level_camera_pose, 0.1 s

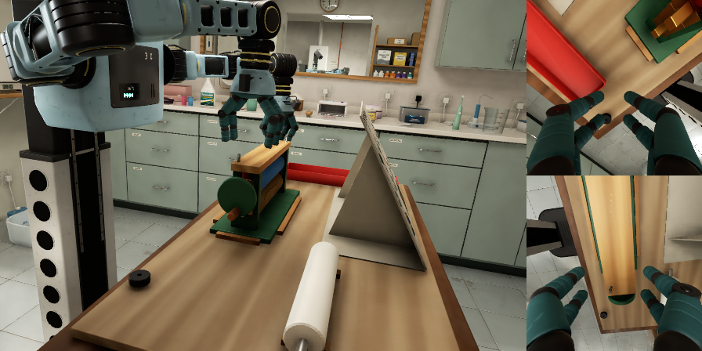R -17 128 716, -1 100 -1, 92 0 -38, 77, tips 18 -47 131, 19 47 131, -19 46 131, -19 -47 131. L 60 197 1088, 2 100 -4, -85 0 -53, 25, tips 19 20 131, 19 -21 131, -19 -21 131, -19 21 131. Base. Camera 340, 2 28 96, 100 -6 0
R496532429499600499592500462077t500500500i500500500m500500500r500500500 L515549522502600496415500447025t500500500i500500500m500500500r500500500 B500500500

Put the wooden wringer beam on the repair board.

R502533445500600500595500469077 L518546517501600495402500480026
